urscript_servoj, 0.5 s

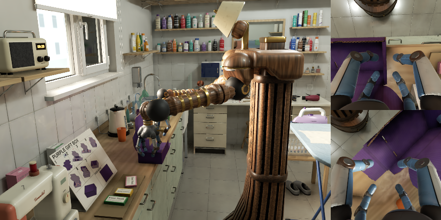R joints 65 67 -93 117 73 -78 46, 620 -209 980, 14 33 -94, 98 7 17, 98, tips 0 -60 178, 57 0 178, 0 57 178, -57 0 178. L joints 41 84 -104 114 78 -79 28, 595 115 958, 1 -1 -100, -69 73 -1, 63, tips 0 41 179, 41 0 178, 0 -41 179, -43 0 178. Torso joints 404. Base. Camera 176 1763 1631, 18 -96 -23, -98 -18 -3
servoj([1.1374, 1.1624, -1.6162, 2.0496, 1.2826, -1.3690, 0.7956]) # right
rq_move(127) # right
set_thumb([0.000, -0.060, 0.178]) # right
set_index([0.057, 0.000, 0.178]) # right
set_middle([0.000, 0.057, 0.178]) # right
set_ring([-0.057, 0.000, 0.178]) # right
servoj([0.7123, 1.4591, -1.8119, 1.9852, 1.3624, -1.3809, 0.4937]) # left
rq_move(173) # left
set_thumb([0.000, 0.041, 0.179]) # left
set_index([0.041, 0.000, 0.178]) # left
set_middle([0.000, -0.041, 0.179]) # left
set_ring([-0.043, 0.000, 0.178]) # left
set_torso([0.404])
set_base([0.000, 0.000, 0.0000])

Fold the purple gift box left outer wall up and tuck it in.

servoj([1.1087, 1.1770, -1.6183, 2.0451, 1.2405, -1.3784, 0.8229]) # right
rq_move(143) # right
set_thumb([0.000, -0.054, 0.178]) # right
set_index([0.051, 0.000, 0.178]) # right
set_middle([0.000, 0.051, 0.179]) # right
set_ring([-0.051, 0.000, 0.179]) # right
servoj([0.7546, 1.4919, -1.7825, 2.0064, 1.4027, -1.4103, 0.4683]) # left
rq_move(171) # left
set_thumb([0.000, 0.042, 0.180]) # left
set_index([0.043, 0.000, 0.179]) # left
set_middle([0.000, -0.043, 0.179]) # left
set_ring([-0.042, 0.000, 0.179]) # left
